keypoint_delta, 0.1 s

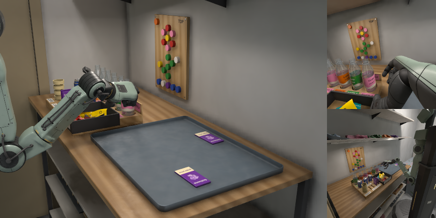R -167 405 1349, -15 70 70, 90 -20 39, 40, tips 19 16 140, 20 97 142, 8 52 89, -13 49 79. Base. Camera 523, 0 31 95, 100 0 0

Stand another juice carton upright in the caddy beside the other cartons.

R537508483514519483514518482t500500500i500500500m500500500r500500500 B500500500
